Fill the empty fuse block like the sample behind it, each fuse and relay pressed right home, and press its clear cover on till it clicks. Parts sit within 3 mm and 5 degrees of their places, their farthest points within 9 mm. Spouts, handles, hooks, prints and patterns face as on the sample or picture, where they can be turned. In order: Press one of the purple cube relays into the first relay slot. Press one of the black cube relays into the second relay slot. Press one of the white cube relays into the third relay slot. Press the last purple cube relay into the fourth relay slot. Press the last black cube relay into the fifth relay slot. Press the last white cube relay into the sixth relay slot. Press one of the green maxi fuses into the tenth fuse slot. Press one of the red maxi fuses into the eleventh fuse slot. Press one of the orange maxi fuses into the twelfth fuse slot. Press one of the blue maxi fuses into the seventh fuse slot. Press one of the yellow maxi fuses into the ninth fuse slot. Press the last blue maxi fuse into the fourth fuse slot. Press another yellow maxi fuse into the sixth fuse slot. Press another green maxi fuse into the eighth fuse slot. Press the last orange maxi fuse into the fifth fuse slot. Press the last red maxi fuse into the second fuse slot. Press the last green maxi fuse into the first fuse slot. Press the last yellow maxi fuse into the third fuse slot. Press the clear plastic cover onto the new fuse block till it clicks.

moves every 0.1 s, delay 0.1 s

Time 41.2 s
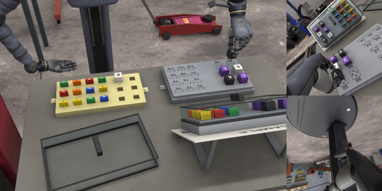C545 R400765579597480514508580560096t515488623i521606624m504606625r487607622l472604602e326678562 L595676489500600497483503598013t515472624i515434625m507455563r490457556l478458551e580631593

L500509500
hold
hold
hold
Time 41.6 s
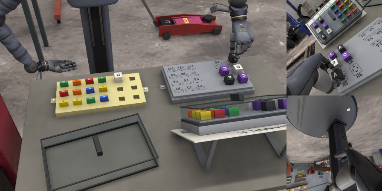C545 R400765579597480514508580560096t515488623i521606624m504606625r487607622l472604602e326678562 L596680489501600497483503598013t515472624i515434625m507455563r490457556l478458551e580631593

L498501500499500500500
L498502499498501499500
L499505499
L499507500
L499509500
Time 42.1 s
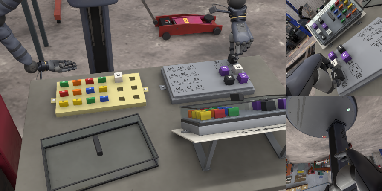C545 R400765579597480514508580560096t515488623i521606624m504606625r487607622l472604602e326678562 L596681489501600495484505599013t515472624i515434625m507455563r490457556l478458551e580632594

L500510500
L500515500
L500519499
L500522500
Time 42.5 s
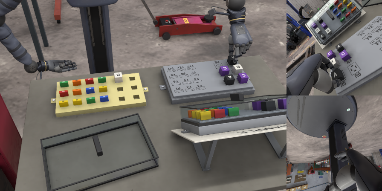C545 R400765580597480514508580560096t515488623i521606624m504606625r487607622l472604602e326678562 L595683489502600494484506598013t515472624i515434625m507455563r490457556l478458551e580632594

L500526499
L500523500
L500522500
L501514499
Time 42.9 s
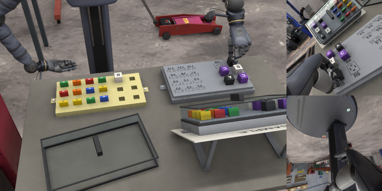C545 R399765580597480514508580560096t515488623i521606624m504606625r487607622l472604602e326678562 L595685489502600493483508598012t515471624i515433625m507455563r490457556l478458551e580633594

L501505500
L500501499
L500498500
L500497500
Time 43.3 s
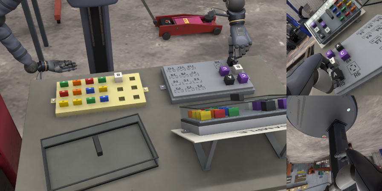C545 R400765579597480514508580560096t515488623i521606624m504606625r487607622l472604602e325678562 L595684489501600495484505599013t515472624i515434625m507455563r490457556l478458551e580632594

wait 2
Lt501483495i502517495
Lt499500500i500501500
L498491500t500501500i500499500
L494483499t500502500i500497500
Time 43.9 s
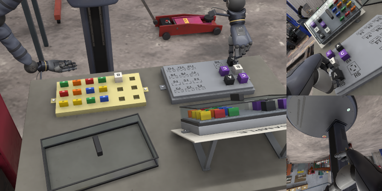C545 R400765579597480514508580560096t515488623i521606624m504606625r487607622l472604602e325678562 L595684489501600495484505599015t515474624i515432626m507455563r490457556l478458551e580632594

L480478497t500502500i500497500
L464480495t500503500i500498500m500501502r500501502l500501501
L450487492m500501506r500502504l501502503
L441494490r500503505l501502506e500499488
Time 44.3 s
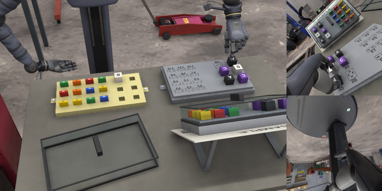C545 R400765579597480514508580560096t515488623i521606624m504606625r487607622l472604602e326678562 L585675487502600495484505599019t515476624i515430625m507456564r490458557l478459552e580631593

L437498489m500500506r500501506l500501503e499502484
L438499490m499500506l500500502
L437501490501500501500r500500504l500500502
L437501490r500500502
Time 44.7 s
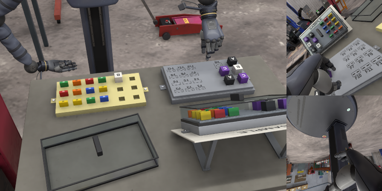C545 R400765579597480514508580560096t515488623i521606624m504606625r487607622l472604602e325678562 L558674482502600495484505599019t515477624i515429625m506456572r490459563l478460556e579634584

L438500490r500500502
L438500490m500500501l501500501
L437500490
L437500490l500500501
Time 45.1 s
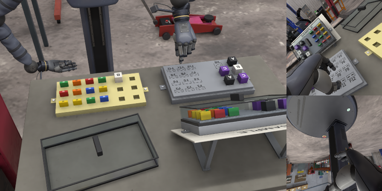C545 R400765579597480514508580560096t515488623i521606624m504606625r487607622l472604602e325678562 L531674478501600495484505599019t515477624i515429626m506457574r490460566l478460558e573639567

L438500490501499501500e475507453
L438500490l500501501
L437500490
L438502490
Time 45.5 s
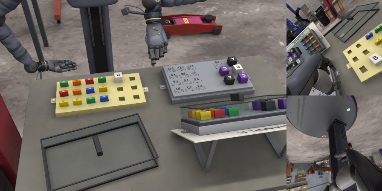C545 R400765579597480514508580560096t515488623i521606624m504606625r487607622l472604602e326678562 L504674473500600496483504598019t515477624i515429626m506457574r490460566l478461559e561643546

L442508490
L448517492e463508469
L464523495
L482525497
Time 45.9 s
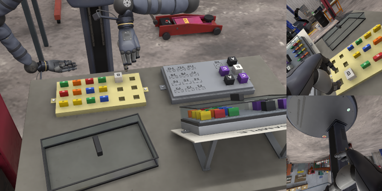C545 R400765579597480514508580560096t515488623i521606624m504606625r487607622l472604602e325678562 L480679469501600497483503598019t515477624i515429626m506457574r490460566l478461559e546646533

L494522499
L500516500
L501508501
L500503500
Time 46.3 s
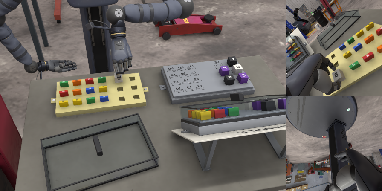C545 R400765579597480514508580560096t515488623i521606624m504606625r487607622l472604602e325678562 L478688469501600497483503598019t515477624i515429626m506457574r490460566l478461559e545650533

L500500500
hold
hold
hold
L501501500t500495500i500506500
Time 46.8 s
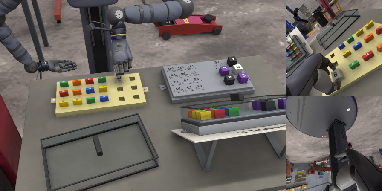C545 R400765579597480514508580560096t515488623i521606624m504606625r487607622l472604602e325678562 L478688469500600496483504598019t515477624i515429626m506457574r490460566l478461559e545650533

L501503500
Li500506500
Lt501495499i501507498
Lt502482495i503519494m500500498r500500498l501499498
L501500500t503470489i505530488m500500497r500500497
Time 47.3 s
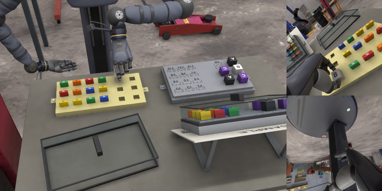C545 R400765579597480514508580560096t515488623i521606624m504606625r487607622l472604602e326678562 L478688469500600496483504598014t515474624i515433626m506457574r490460566l478461559e545651533

L500495500t503467487i505532486m500500497r500500497l501499497
L500487500i504533486m500500497r500500497
L500477500i503533485m500500497r500500497l500500498
L503469501t506468487m500500497r500500497l500500498
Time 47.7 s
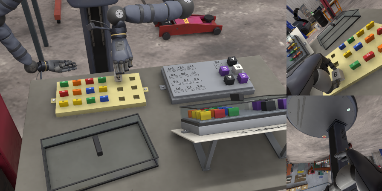C545 R400765579597480514508580560096t515488623i521606624m504606625r487607622l472604602e326678562 L478685469500600496483504598012t513472624i518434626m506456570r490460562l479460556e545649533

L517465503t507468487m500500497r500500497l500500498
L534466505e525481514
L549477508m500500497r500499497l500499498e535484526
L556488509e538490535
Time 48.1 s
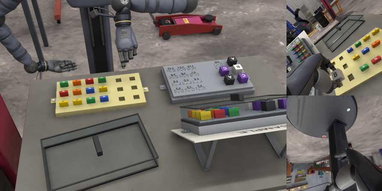C545 R400765579597480514508580560096t515488623i521606624m504606625r487607622l472604602e326678562 L488671470500600496483504598012t515473624i515434625m506456566r490460559l479460554e554641538

L559497510e537494541
L559499510i506532486m500499498r499499499l500499498
L559500510
L558499509
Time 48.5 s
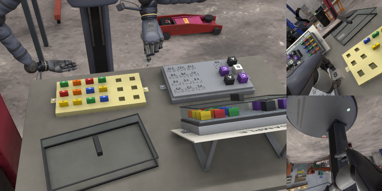C545 R400765579597480514508580560096t515488623i521606624m504606625r487607622l472604602e326678562 L513669475500600496483504598013t516473624i515434625m506456563r490458557l478458551e569639557

L559500510r500499499
L559500510
L559500510
L558500509e511487535
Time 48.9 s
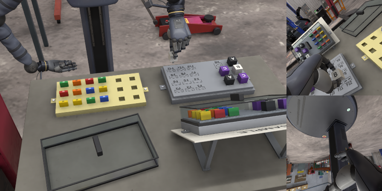C545 R400765579597480514508580560096t515488623i521606624m504606625r487607622l472604602e326678562 L538669479500600496483504598013t516473624i515434625m506455563r490457556l478458551e577636575

L558500509
L559500510500500499500
L558503510
L556507509
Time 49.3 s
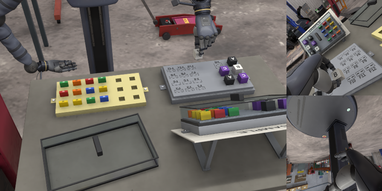C545 R400765579597480514508580560096t515488623i521606624m504606625r487607622l472604602e326678562 L564670484501600497483504599013t516473624i515434625m506455563r490457556l478458551e579632588

L546515507
L534521506
L517521503
L506517501
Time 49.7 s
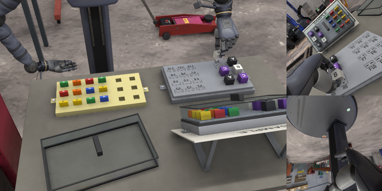C545 R400765579597480514508580560096t515488623i521606624m504606625r487607622l472604602e326678562 L582676487501600496483504598013t516473624i515434625m506455563r490457556l478458551e580632592

L500509500
Lt502468487
hold
hold
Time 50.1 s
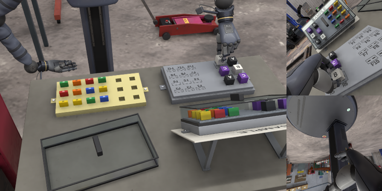C545 R400765579597480514508580560096t515488623i521606624m504606625r487607622l472604602e326678562 L582680487501600496483504598013t516473624i515434625m506455563r490457556l478458551e580632592

L500501499501502501500
L500502499501503501500
L500505499
L500507500
